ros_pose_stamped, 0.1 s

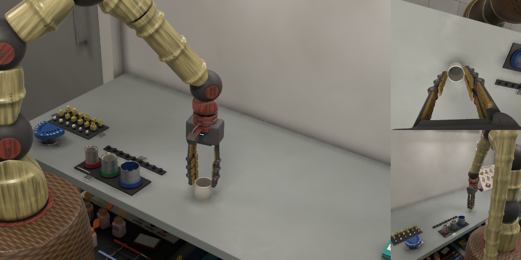R 452 -270 60, -1 1 -100, -23 97 1, 47. Base. Camera -763 -1096 1063, 71 50 -50, 58 -82 0
pose: {position: {x: 0.4517, y: -0.2701, z: 0.0602}, orientation: {x: 0.118, y: -0.993, z: -0.004, w: 0.003}}
gripper: {position: 0.0469}
base: {forward: 0.0000, left: 0.0000, turn_left: 0.000}

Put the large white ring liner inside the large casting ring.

pose: {position: {x: 0.4511, y: -0.2703, z: 0.0663}, orientation: {x: 0.118, y: -0.993, z: -0.004, w: 0.003}}
gripper: {position: 0.0412}
base: {forward: 0.0002, left: 0.0000, turn_left: 0.000}
